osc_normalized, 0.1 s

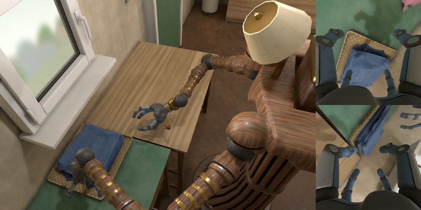R 650 63 932, 74 54 -40, 50 -5 86, 95, tips 0 -57 179, 58 0 179, 0 58 179, -58 0 179. L 766 501 953, 27 7 -96, 27 95 15, 182, tips 0 101 179, 101 0 179, 0 -101 179, -101 0 179. Base. Camera 186 804 2135, 26 -58 -77, -94 -35 -6

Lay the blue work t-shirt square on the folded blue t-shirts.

[0.000, 0.000, 0.000, 0.000, 0.000, 0.000, 0.03, 0.000, 0.000, 0.000, 0.000, 0.000, 0.000, 0.000, 0.000, 0.000, 0.000, 0.000, 0.000, -0.004, 0.070, -0.011, -0.036, 0.010, 0.023, -0.93, 0.000, 0.009, 0.000, 0.007, 0.000, 0.000, 0.000, -0.010, 0.000, -0.010, 0.000, 0.000, 0.000, 0.000, 0.000]
